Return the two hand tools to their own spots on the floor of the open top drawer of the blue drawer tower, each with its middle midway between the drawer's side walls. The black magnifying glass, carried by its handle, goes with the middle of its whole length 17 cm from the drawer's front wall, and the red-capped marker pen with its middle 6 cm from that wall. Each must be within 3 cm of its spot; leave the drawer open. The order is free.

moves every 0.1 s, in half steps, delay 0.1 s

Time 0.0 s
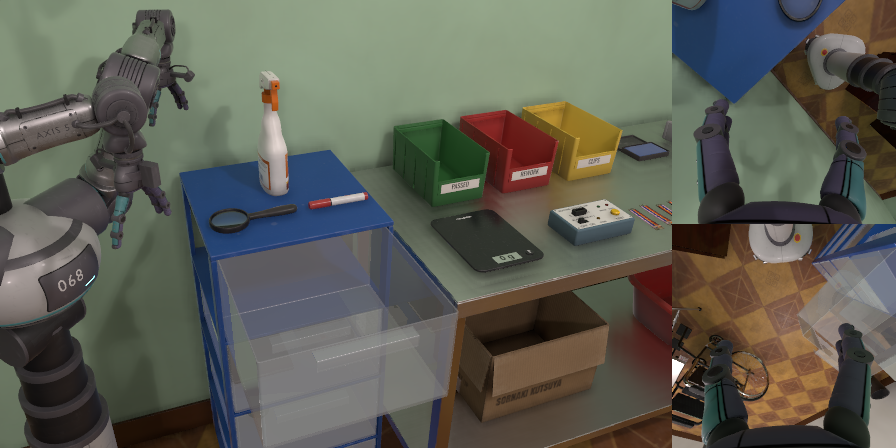C531 R436614444500600500541500591083t500450596i508549597m492549597e386586424 L419618558500600500459500409083t500550596i508451597m492451597e420585504

hold
L504502499500506500500t500496500i500504500m500504500
L511506497500514500500t500493500i500507500m500507500
L520510494503524500500t500490500i500510500m500510500
L527514493503534500500t500489500i500511500m500511500
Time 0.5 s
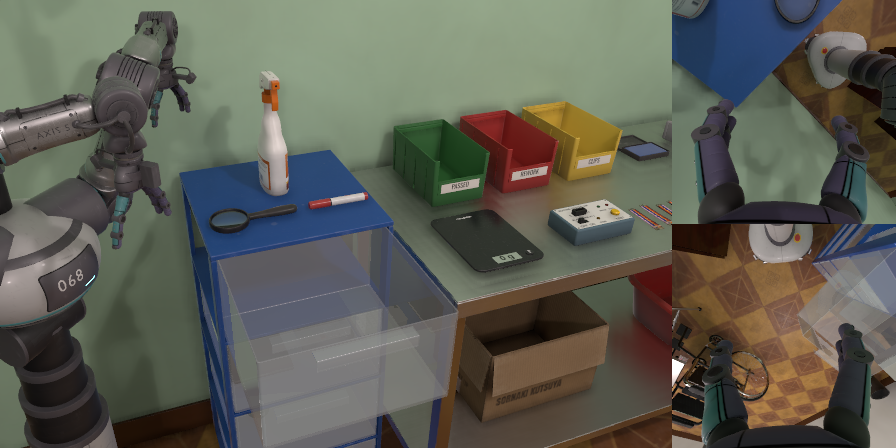C531 R436614444500600500541500591083t500450596i508549597m492549597e386586424 L421619558500600500452500412078t500545596i508456597m492456597e420585503

L530516490503538500500t500490500i500511500m500511500
L532516490504540499500t500492500i500511500m500511500
L532516490504540499500t500494500i500511500m500511500
L532516490503538500500t500495500i500511500m500511500
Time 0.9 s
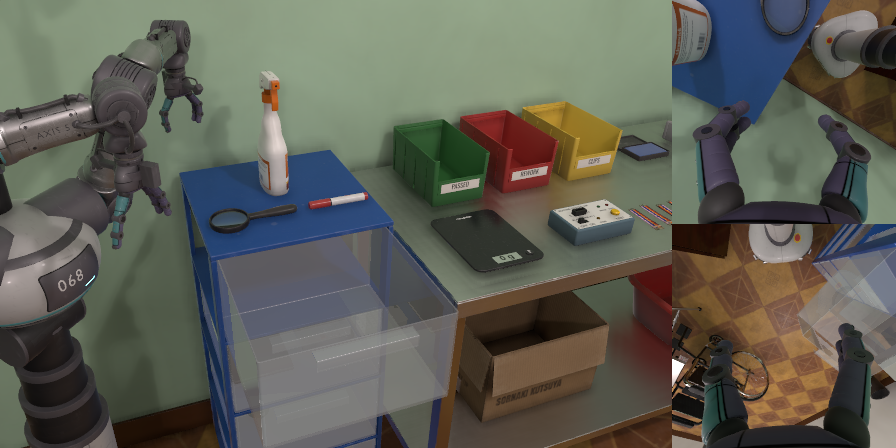C531 R436614444500600500541500591083t500450596i508549597m492549597e386586424 L427622556501600503430503429054t500534596i508468597m492468597e419585500

L531518491503538500500t500495500i500505500m500505500e504504490
L531518491503540500500t500493500i500504500m500504500
L531516491503540500500t500495500i500501500m500501500
L531516491504538499500t500492499i500510498m500510498
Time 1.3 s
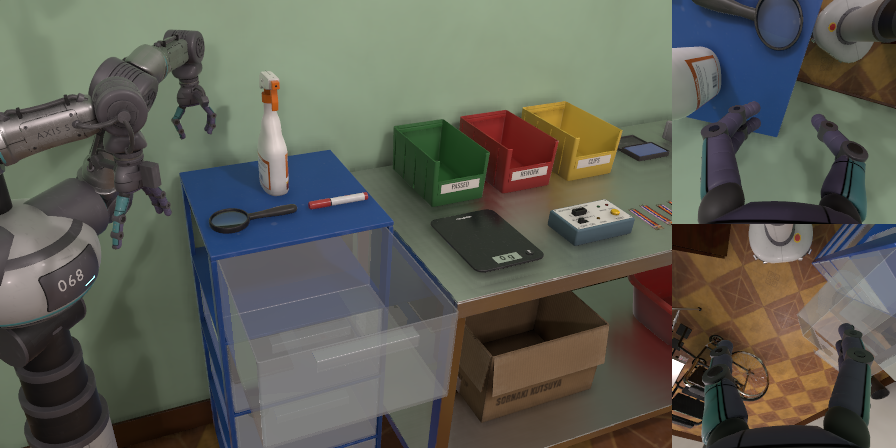C531 R436614444500600500541500591083t500450596i508549597m492549597e386586424 L434626554502600505412504452041t500528596i508476597m492476597e419585498

L531518491504538499500t500500499i500501500m500501500
L531520491503540500500t500498500
L531520491503540500500
L528518491503538500500
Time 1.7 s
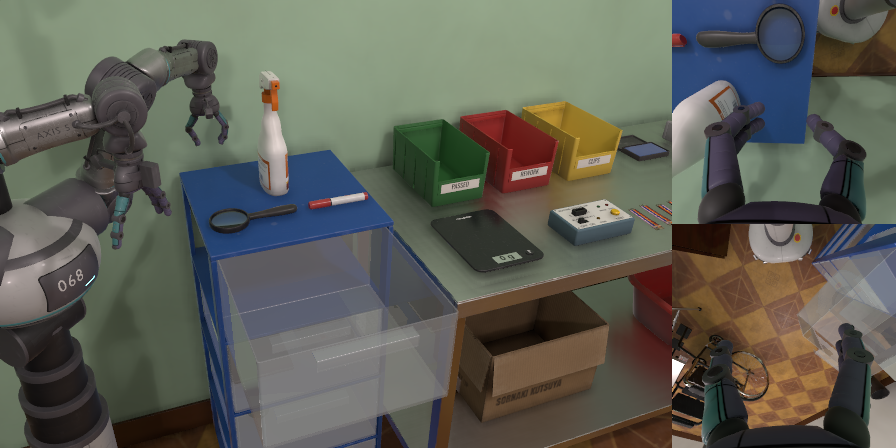C531 R436614444500600500541500591083t500450596i508549597m492549597e386586424 L441630552504600507402505479035t500525596i508478597m492478597e419585497

L528518491503538500500t500499500e504502499
L530520493503540500500
L531522491503540500500
L528522491504538499500
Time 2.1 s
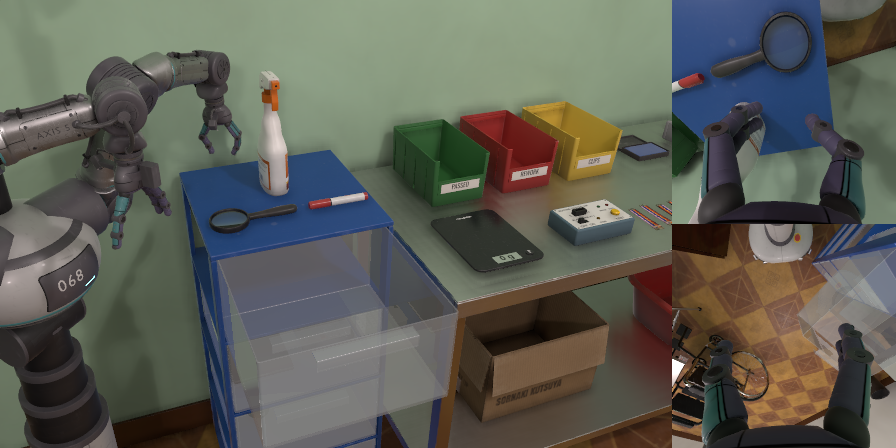C531 R436614444500600500541500591083t500450596i508549597m492549597e386586424 L447634550506600507400505508035t500523596i508477597m492477597e419585498

L527522493504538499500
L528522494503540500500
L528522494504540501500
L527524493504538499500
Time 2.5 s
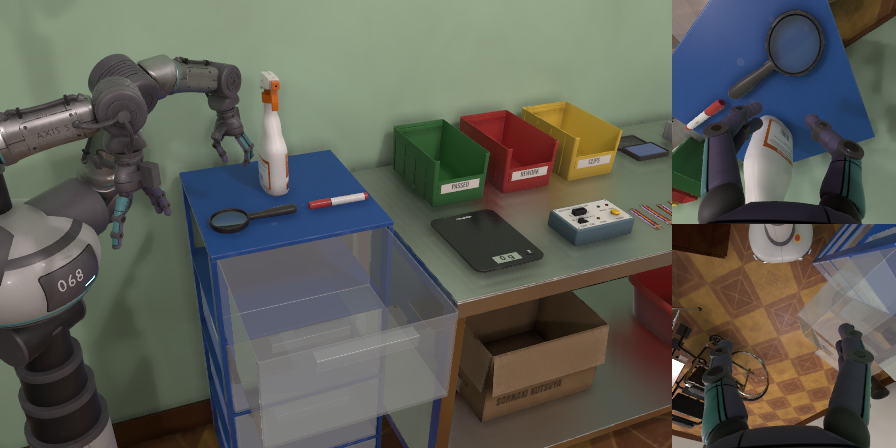C531 R436614444500600500541500591083t500450596i508549597m492549597e386586424 L453639549508599508407505537035t500523596i508477597m492477597e419585500

L525526494504538499500e507502510
L524526496503540500500e510502513
L524528496503540500500
L523528494503538500500
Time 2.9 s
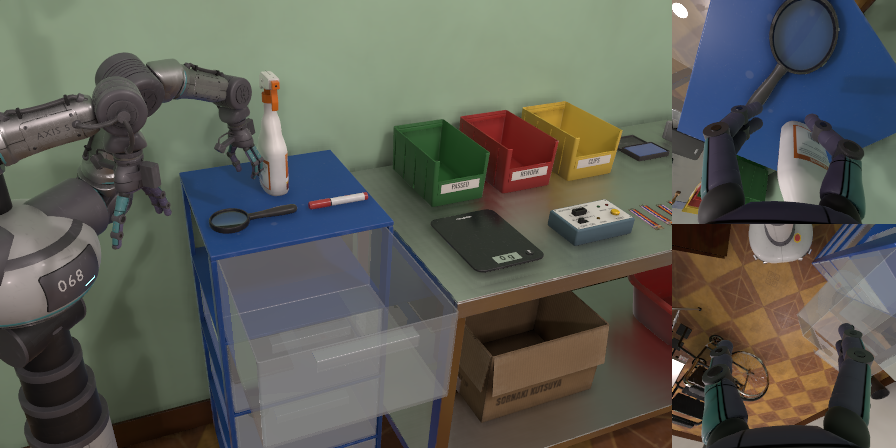C531 R436614444500600500541500591083t500450596i508549597m492549597e386586424 L459645547511599508422504562035t500523596i508477597m492477597e421585502

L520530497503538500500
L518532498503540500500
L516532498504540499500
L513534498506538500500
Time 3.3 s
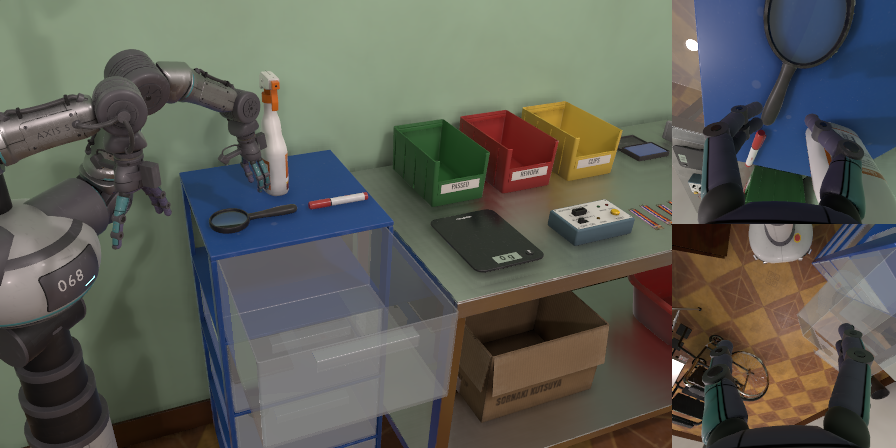C531 R436614444500600500541500591083t500450596i508549597m492549597e386586424 L463652546513599507443502582035t500523596i508477597m492477597e422585507

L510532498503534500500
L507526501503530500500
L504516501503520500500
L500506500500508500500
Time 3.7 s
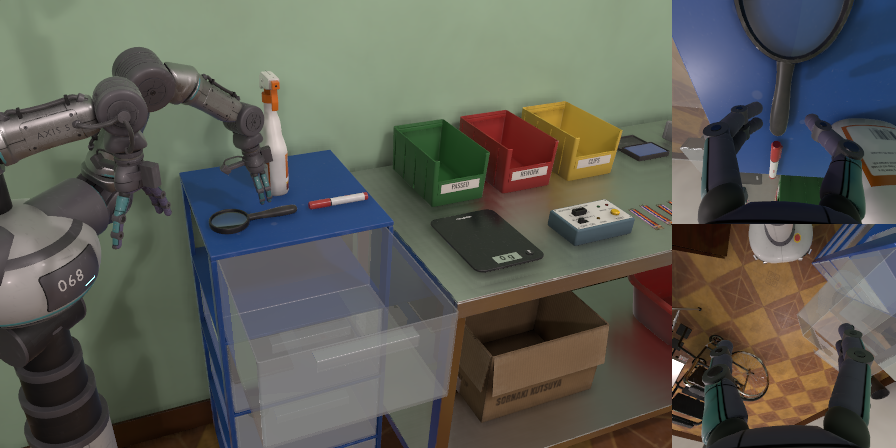C531 R436614444500600500541500591083t500450596i508549597m492549597e386586424 L465658546515599506464500593035t500523596i508477597m492477597e423586513

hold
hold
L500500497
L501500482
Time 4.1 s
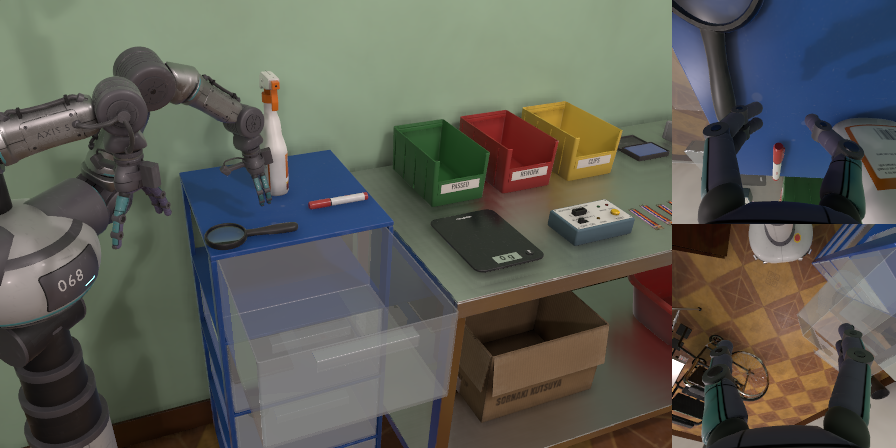C531 R436614444500600500541500591083t500450596i508549597m492549597e386586424 L465658546515599505465500594035t500523596i508477597m492477597e423586514

L504500465500502500500
L505502452500506500500e498500465
L507508450500508500500
L508522457
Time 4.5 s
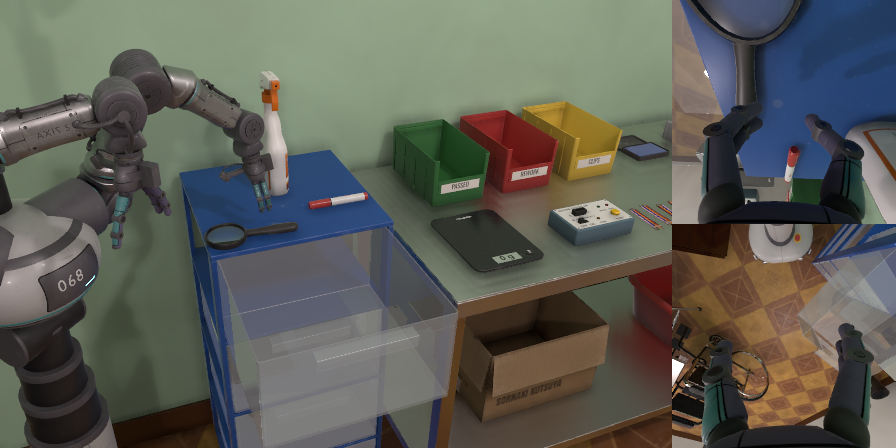C531 R436614444500600500541500591083t500450596i508549597m492549597e386586424 L466659539515599505468500595035t500523596i508477597m492477597e423585509

L508534469500504500500
L507540484
L507540496
L504532501
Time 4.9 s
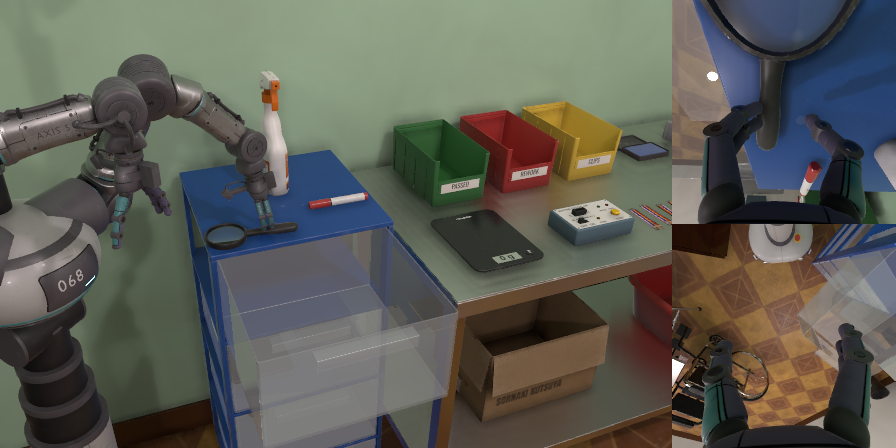C531 R436614444500600500541500591083t500450596i508549597m492549597e386586424 L468666533515599505470500595035t500523596i508477597m492477597e426587507

L503522503
L501510501
Lt500496500i500504501m500504500
L501508501t500493500i500507501m500507500
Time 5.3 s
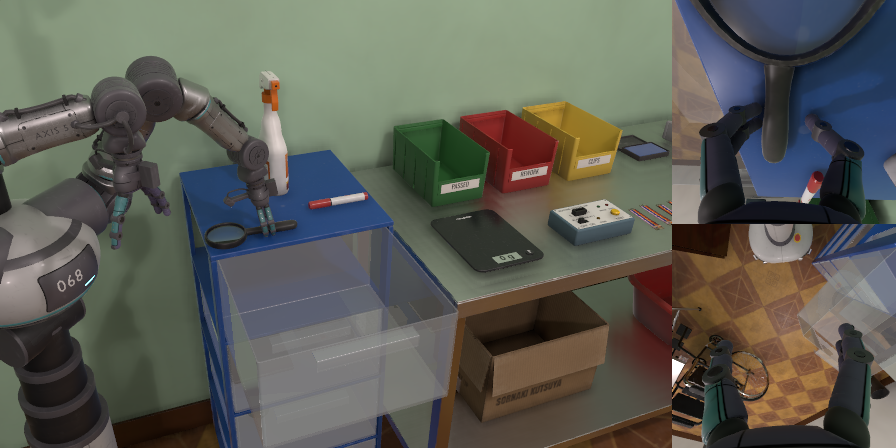C531 R436614444500600500541500591083t500450596i508549597m492549597e386586424 L468669533516599504470501595035t500523596i508477596m492477597e428588509

Lt500489500i500510501m500510500
Lt500488500i500511501m500511500
Lt500495500i500511501m500506500
Lt500497500i500511501
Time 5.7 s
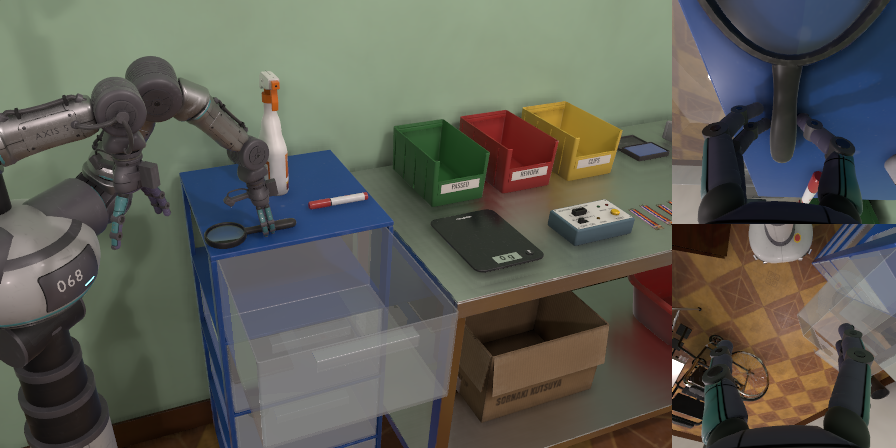C531 R436614443500600500541500591083t500450596i508549597m492549597e386586424 L468669533515599504470501595022t500515597i508478596m492485598e428588509

Lt500492497i500507499m500507497
Lt500477488i500516495m500519491
Lt500468476i500527489m500528484
Lt500467473i500526489m500532480
L501500499i500521491m500533479
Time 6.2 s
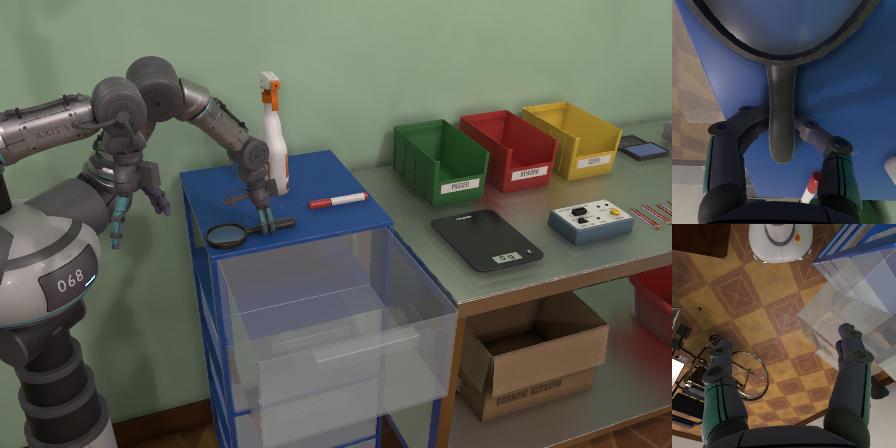C531 R436614444500600500541500591083t500450596i508549597m492549597e386586424 L469669533516599504470501595015t500512595i508485595m492485597e428588509

L501488499t500469475
L507468493
L513448484t500473482i500516494m500529484
L513450484t500477485i500513495m500527486
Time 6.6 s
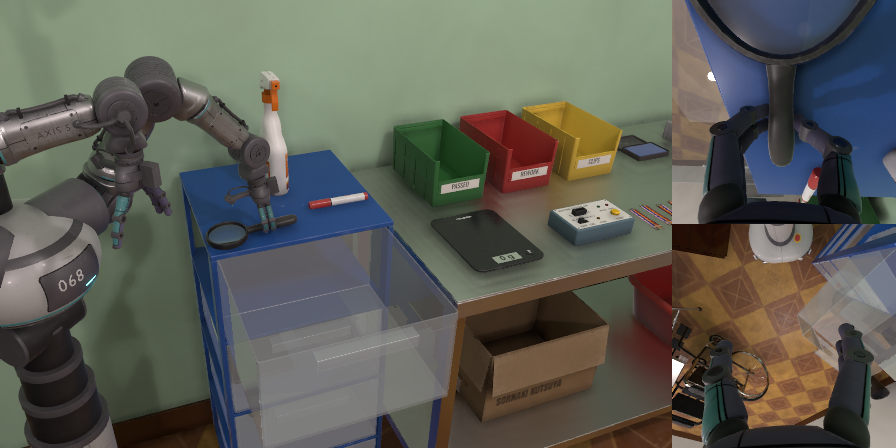C531 R436614444500600500541500591083t500450596i508549597m492549597e386586424 L469666533515599504470500595014t500511595i508485595m492485597e427588507

L506472491t500474482i500517493m500529483
Lt500472479i500520491m500531481
L500498500t500470475i500522489m500533478
hold
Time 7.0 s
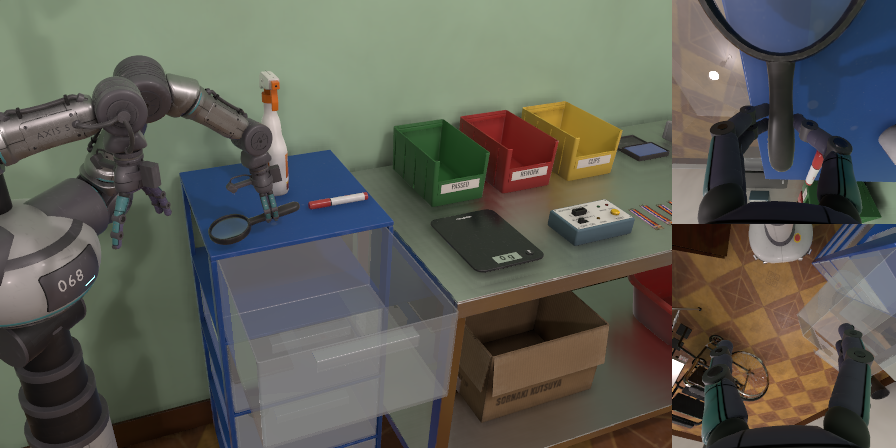C531 R436614444500600500541500591083t500450596i508549597m492549597e386586424 L471660530515599505470500595014t500511595i508485596m492485597e425587504

L510496493
L527492479t500470476e514512477
L545492460
L560494447500498500500
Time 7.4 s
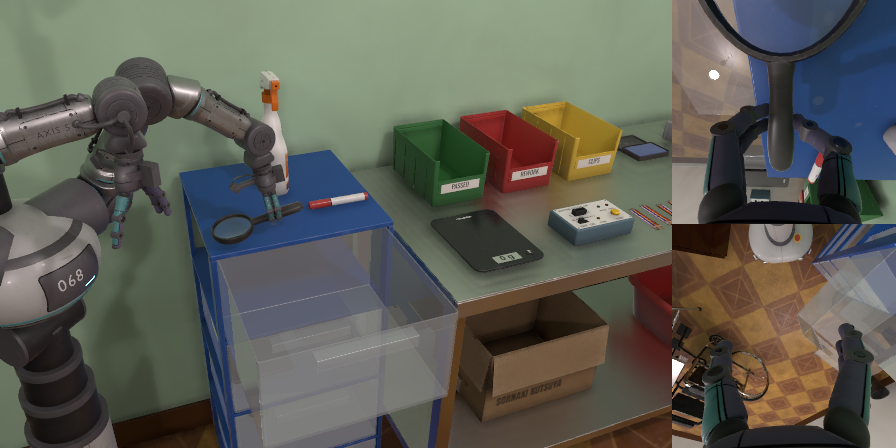C531 R436614444500600500541500591083t500450596i508549597m492549597e386586424 L473659528515599505470500595014t500511594i508485596m492485597e426588502

L567502440
L572516436500498500500
L574530436500498500500
L572542439500496500500
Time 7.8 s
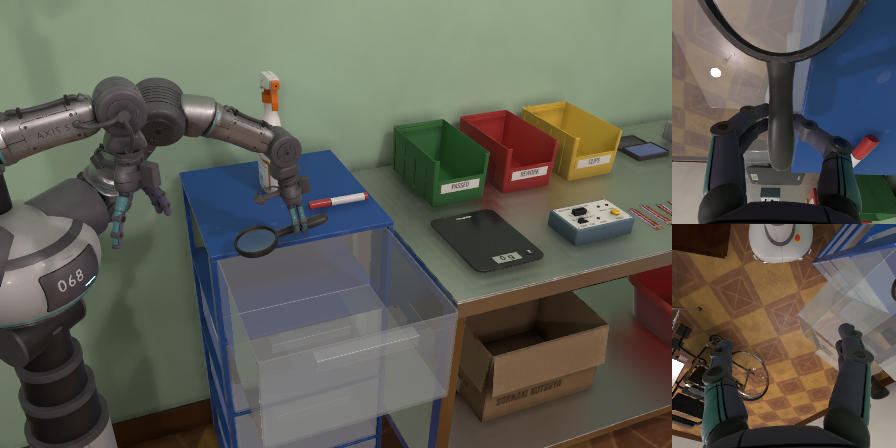C531 R436614444500600500541500591083t500450596i508549597m492549597e386586424 L487660516515599505469500595014t500511594i508485596m492485597e433595495

L562558446
L552572453500498500500e546572481
L542582463e542574485
L532592473499498499500e537574494
